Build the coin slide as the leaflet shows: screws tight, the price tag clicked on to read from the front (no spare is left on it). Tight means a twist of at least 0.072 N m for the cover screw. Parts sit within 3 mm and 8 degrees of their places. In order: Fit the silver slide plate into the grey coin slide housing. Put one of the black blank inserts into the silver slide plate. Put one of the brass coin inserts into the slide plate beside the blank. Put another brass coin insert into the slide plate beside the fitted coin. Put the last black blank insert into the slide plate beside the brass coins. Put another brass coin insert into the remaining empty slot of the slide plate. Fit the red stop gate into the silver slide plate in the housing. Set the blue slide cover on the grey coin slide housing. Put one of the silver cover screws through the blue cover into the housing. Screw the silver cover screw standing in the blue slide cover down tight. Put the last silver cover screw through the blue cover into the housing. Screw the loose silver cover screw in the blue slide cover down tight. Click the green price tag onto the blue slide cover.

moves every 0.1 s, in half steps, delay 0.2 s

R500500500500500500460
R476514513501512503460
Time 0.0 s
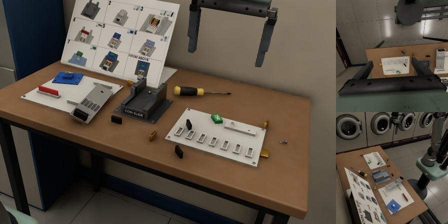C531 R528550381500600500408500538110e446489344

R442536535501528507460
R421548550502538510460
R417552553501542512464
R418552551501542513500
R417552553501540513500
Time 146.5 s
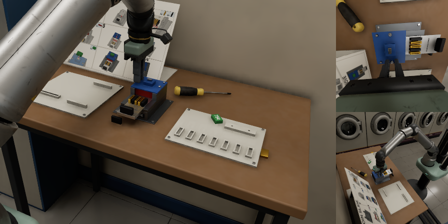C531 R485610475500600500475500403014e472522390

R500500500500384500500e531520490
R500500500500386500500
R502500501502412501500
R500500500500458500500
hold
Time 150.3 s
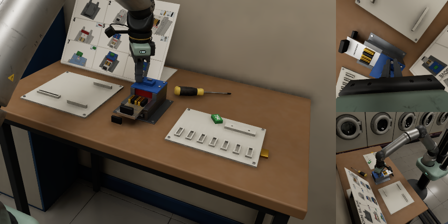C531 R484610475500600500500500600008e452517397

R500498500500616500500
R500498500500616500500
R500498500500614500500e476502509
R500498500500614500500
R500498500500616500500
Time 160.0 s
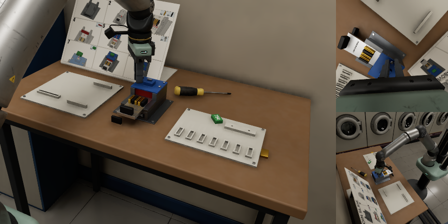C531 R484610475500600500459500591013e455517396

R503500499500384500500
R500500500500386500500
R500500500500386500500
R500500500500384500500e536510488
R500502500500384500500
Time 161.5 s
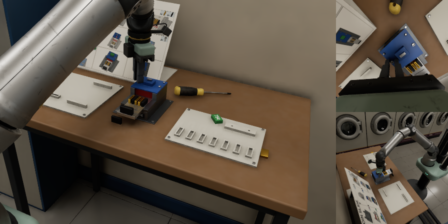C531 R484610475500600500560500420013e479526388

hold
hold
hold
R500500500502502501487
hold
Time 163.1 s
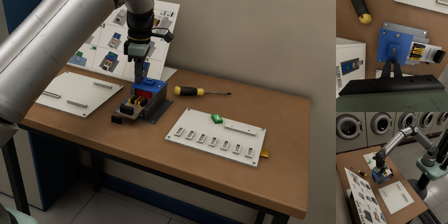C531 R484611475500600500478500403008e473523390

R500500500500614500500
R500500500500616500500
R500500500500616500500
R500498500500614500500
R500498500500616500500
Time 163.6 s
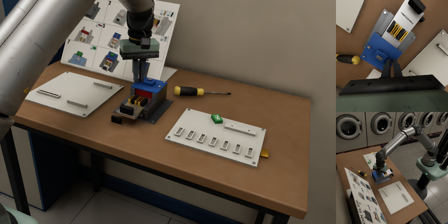C531 R484611475500600500402500478008e465519392

R500498500500616500500e478496510
R500498500500616500500
R500498500500616500500
R500498500500614500500
R500498500500614500500
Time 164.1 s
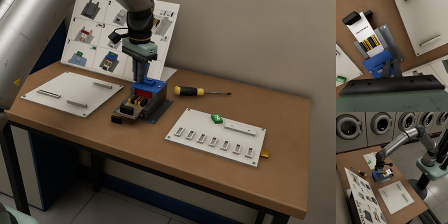C531 R484611475500600500438500578008e458518395

R500498500500616500500
R500498500500616500500
R500498500500616500500
R500498500500614500500
R500498500500616500500
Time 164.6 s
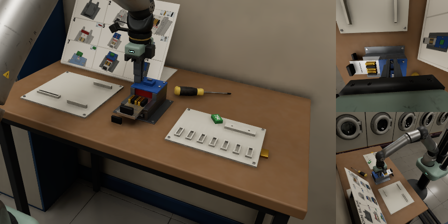C531 R484611475500600500543500590008e449517399

R500498500500616500500
R500498500500616500500e476504509
R500498500500588500500
R500498500500540500500
hold
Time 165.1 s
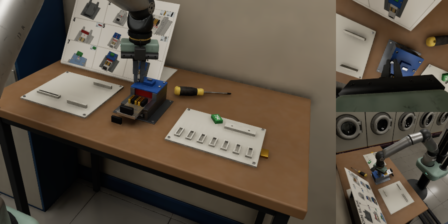C531 R484611475500600500600500492008e441519402

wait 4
R500496500
hold
hold
R500496500500500500510
R500496500500500500506
hold
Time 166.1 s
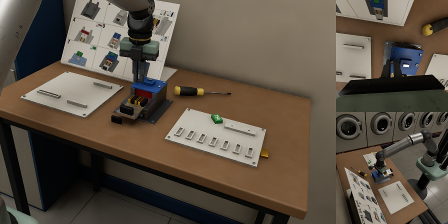C531 R484611475500600500598500482008e441519403

hold
R500502500500474500500
R500502500500426500500
R501500498500394500500
R500500500500386500500
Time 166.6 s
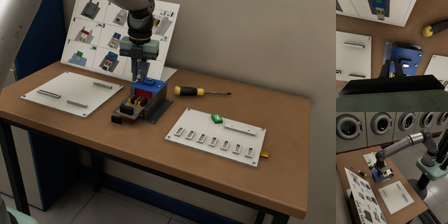C531 R484610475500600500600500491014e441519402

R498500499501384498500
R500500500501384498500
R500498500500386500500
R500500500499386502500
R500500500500384500500
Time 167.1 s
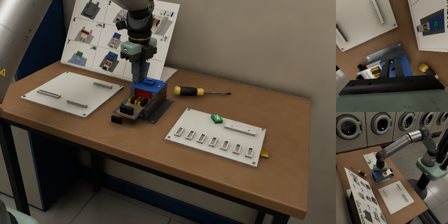C531 R484610475500600500555499583014e448517399

R500500500500384500500e534502487
R500500500500386500500
R502500501500386500500
R500500500500384500500
R500500500500384500500
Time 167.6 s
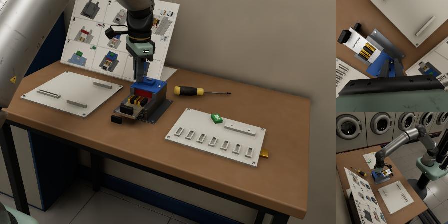C531 R485610475500600500449500586014e457517395

R500500500500384500500
R500500500500384500500
R500502500500386500500
R500500500500386500500e532510488
R500500500501384498500
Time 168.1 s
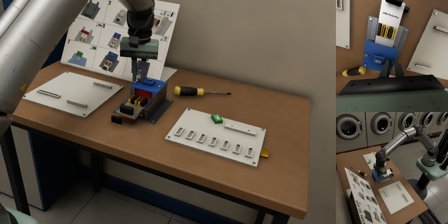C531 R484610475500600500400500491014e464519393

R501500498500384500500
R498502499500384500500
R500500500500384500500
R500500500500386500500
R500500500500386500500e533520491
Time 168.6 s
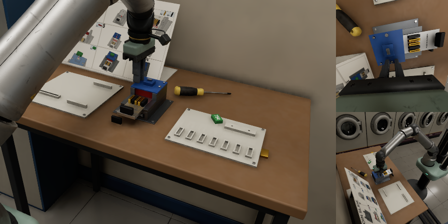C531 R484610475500600500465500406014e472522390

R500500500500384500500
R500500500500384500500
R499500502500412500500
R500500500500460500500
hold
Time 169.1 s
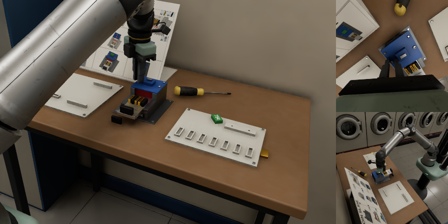C531 R484610475500600500574500433014e481528388

hold
R500500500500500500500
hold
R500500500500500500486
hold
hold
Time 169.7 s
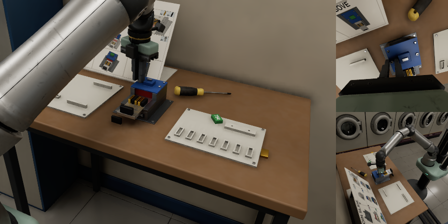C531 R484610475500600500581500441014e481528387

hold
R500500500500526500500
R500500500500574500500
R500502500500606500500
R500502500500616500500
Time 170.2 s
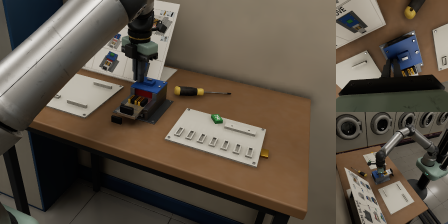C531 R484610475500600500562500422007e479527388

R500502500500616500500e476486505
R500502500500614500500
R500502500500614500500
R500502500500616500500
R500502500500616500500
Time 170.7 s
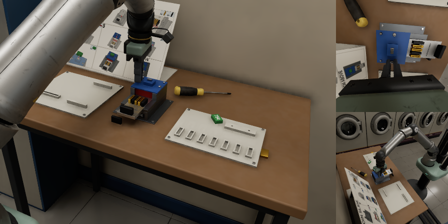C531 R484610475500600500457500410007e472522390

R500502500498616499500
R500502500498616499500
R500502500500614500500
R500502500500614500500e479492508
R500502500500616500500
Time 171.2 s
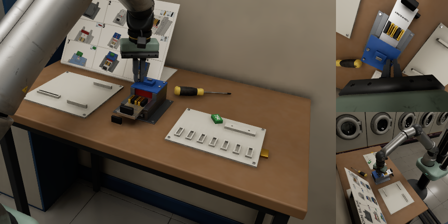C531 R484610475500600500400500500007e463519393

R500502500500616500500
R500502500500616500500
R500502500500616500500
R500502500500616500500
R500502500500614500500
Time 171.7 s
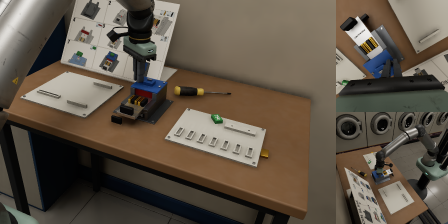C531 R484610475500600500447500585007e457517395

R500502500500614500500
R500502500500616500500
R500502500500616500500
R500502500500614500500
R500502500500616500500e478504510
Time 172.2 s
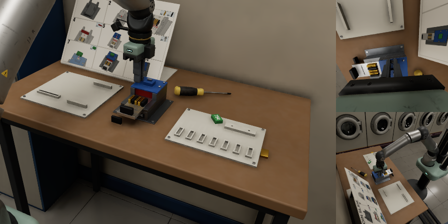C531 R484610475500600500562500578007e448517399

R500502500500616500500
R500502500500616500500
R500502500500588500500
R500502500500540500500
hold
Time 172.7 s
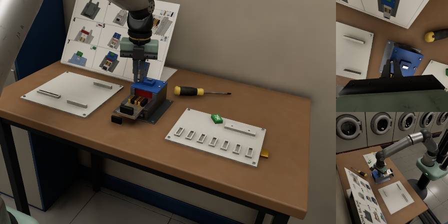C531 R484610475500600500599500486007e441518402

hold
R500502500500500500510
R500502500500500500506
hold
hold
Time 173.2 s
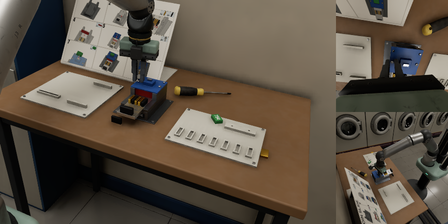C531 R484610475500600500598500482016e441518402

R500500500500492500500
R500500500498450499500
R500500500498406499500
R500500500500388500500
R500498500502386501500
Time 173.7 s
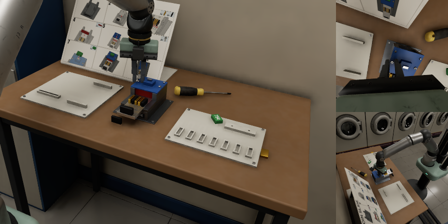C531 R484611475500600500598500520013e443518402

R500498500500384500500
R500500500500384500500
R500500500500384500500
R500500500500384500500
R500500500500384500500e534502487
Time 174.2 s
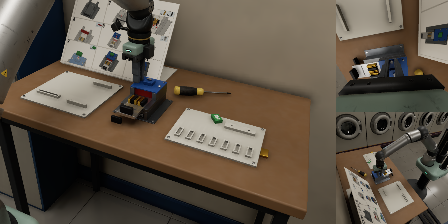C531 R484611475500600500536500593013e449517399

R500500500500386500500
R500500500500386500500
R500502500500384500500
R500500500498384499500
R500500500498386499500
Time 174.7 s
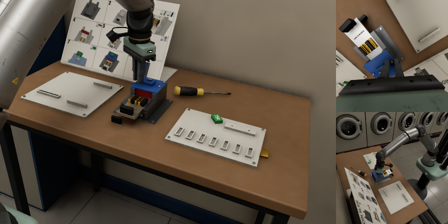C531 R484611475500600501431500573013e457517395

R499500502500384500500
R501500498500384500500
R501500498500386500500e534510487
R500502500500386500500
R502500501500384500500
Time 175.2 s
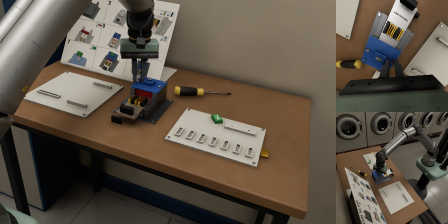C531 R484610475500600500405500470013e465519392

R497500501500384500500
R500500500500386500500
R500500500500386500500
R500500500500384500500
R500500500500384500500e533520491
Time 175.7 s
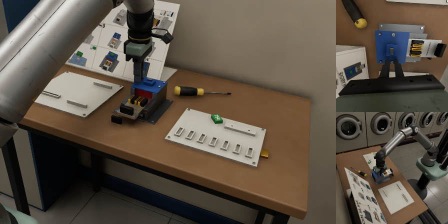C531 R484610475500600500497500400013e475524389

R500502500500384500500
R500502500500394500500
R500500500500434500500
hold
hold
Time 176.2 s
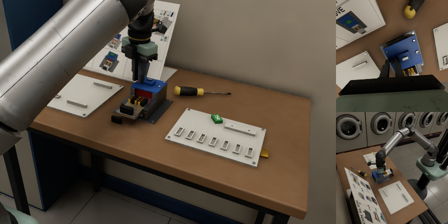C531 R484611475500600500578500438013e481528388

hold
R500500500500500500500
R500500500500500500487
hold
R500500500
hold
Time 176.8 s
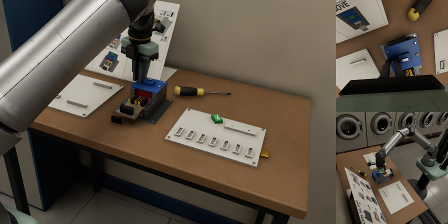C531 R484611475500600500581500441007e481528387

R500500500500508500500
R500500500500546500500
R500500500500588500500
R500500500500604500500
R500500500500608500500
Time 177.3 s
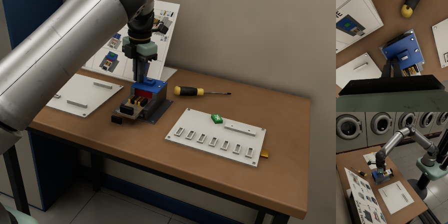C531 R484611475500600500563500422007e480527388

R500500500500608500500e478486505
R500500500500608500500
R500500500500608500500
R500500500498608499500
R500500500498608499500
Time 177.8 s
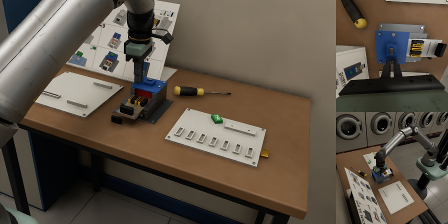C531 R484611475500600500464500407007e473523390

R500500500500608500500
R500500500500608500500
R500500500500606500500
R500500500500606500500e480494506
R500500500500608500500
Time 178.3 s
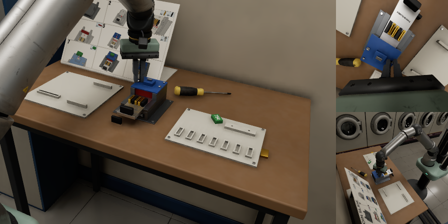C531 R484611475500600500400500495007e464519393

R500500500500608500500
R500500500500608500500
R500500500500610500500
R500500500500602500510
R500500500500562500506
